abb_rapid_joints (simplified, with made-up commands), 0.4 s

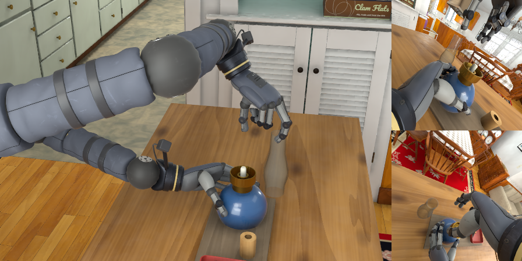R joints 112 36 -117 80 -104 93 -70, 632 -322 196, -1 0 -100, 34 -94 0, 66, tips 14 6 124, 24 87 125, 6 87 125, -10 40 66, -22 39 59. L joints 50 -15 -82 57 -30 -33 155, 566 -330 59, 22 -91 -35, -97 -19 -13, 96, tips 16 17 121, 22 -94 126, 5 -101 125, -12 -100 121, -27 -92 108. Torso joints 683. Base. Camera -109 -1003 719, 56 69 -46, 77 -63 0
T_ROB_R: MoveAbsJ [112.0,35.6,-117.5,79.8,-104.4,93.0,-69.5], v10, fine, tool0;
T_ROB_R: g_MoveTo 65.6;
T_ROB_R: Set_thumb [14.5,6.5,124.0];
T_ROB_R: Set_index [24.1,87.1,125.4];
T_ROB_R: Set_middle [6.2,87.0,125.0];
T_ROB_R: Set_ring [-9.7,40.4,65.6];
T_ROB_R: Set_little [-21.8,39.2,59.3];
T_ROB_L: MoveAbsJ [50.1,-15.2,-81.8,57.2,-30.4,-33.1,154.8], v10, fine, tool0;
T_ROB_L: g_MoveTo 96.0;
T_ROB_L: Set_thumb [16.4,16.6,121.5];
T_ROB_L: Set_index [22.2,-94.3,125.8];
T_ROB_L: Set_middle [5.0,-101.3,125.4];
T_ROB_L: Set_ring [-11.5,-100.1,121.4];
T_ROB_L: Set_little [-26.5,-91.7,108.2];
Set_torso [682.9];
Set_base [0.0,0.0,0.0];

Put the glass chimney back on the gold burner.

T_ROB_R: MoveAbsJ [108.8,34.3,-114.9,73.2,-108.3,81.8,-86.8], v150, fine, tool0;
T_ROB_R: Set_thumb [14.2,6.4,123.9];
T_ROB_R: Set_index [24.0,87.1,125.4];
T_ROB_R: Set_middle [6.0,87.4,124.8];
T_ROB_R: Set_ring [-9.8,40.5,65.1];
T_ROB_R: Set_little [-21.2,39.0,59.4];
T_ROB_L: MoveAbsJ [49.8,-15.4,-81.6,56.8,-31.3,-33.4,155.3], v10, fine, tool0;
T_ROB_L: g_MoveTo 84.6;
T_ROB_L: Set_thumb [12.4,-20.6,127.6];
T_ROB_L: Set_index [19.5,-69.3,125.3];
T_ROB_L: Set_middle [5.9,-86.7,125.4];
T_ROB_L: Set_ring [-11.3,-95.6,122.2];
T_ROB_L: Set_little [-25.3,-89.1,109.0];
Set_base [0.2,0.0,0.0];
